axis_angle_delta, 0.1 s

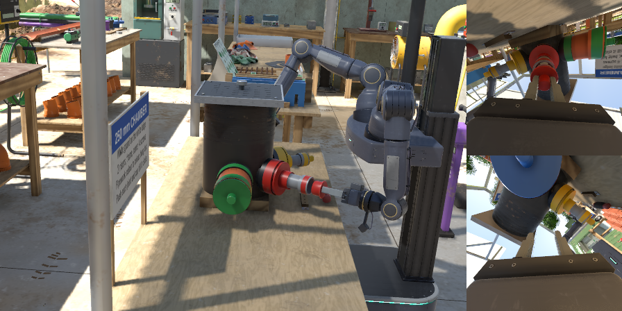R 506 -45 866, 0 100 0, -77 0 -64, 43. L 303 466 775, 86 -51 0, 48 81 34, 22. Base. Camera 543 2186 1420, 4 -95 -30, -100 -6 4

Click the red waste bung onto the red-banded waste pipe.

right position: 0.0 0.0 0.0; rotation: -0.30 -0.95 -0.02 0.1
left position: 0.3 -0.2 0.0; gripper: 0.0
base: 0.0 0.0 0.0
